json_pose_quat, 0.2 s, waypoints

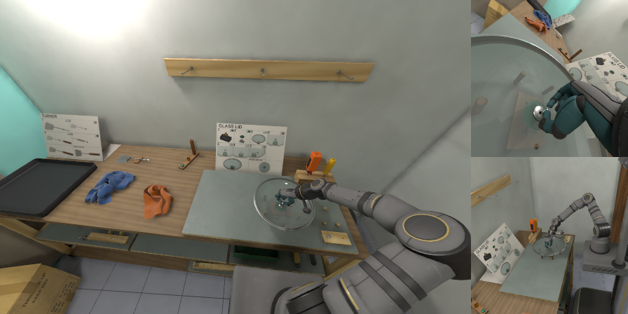R 464 -14 77, 1 4 -100, 51 86 4, 1, tips 14 29 90, 15 49 91, 5 36 60. Base. Camera 23 167 746, 74 8 -67, 11 -99 0
{"arm": {"position": [0.464, -0.014, 0.077], "rotation": [0.002, 0.262, 0.965, 0.020], "gripper": 0.001, "thumb": [0.014, 0.029, 0.090], "index": [0.015, 0.049, 0.091], "middle": [0.005, 0.036, 0.060]}, "base": [0.000, 0.000, 0.000]}

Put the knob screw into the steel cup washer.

{"arm": {"position": [0.465, -0.013, 0.076], "rotation": [0.004, 0.257, 0.966, 0.015], "middle": [0.005, 0.037, 0.062]}}
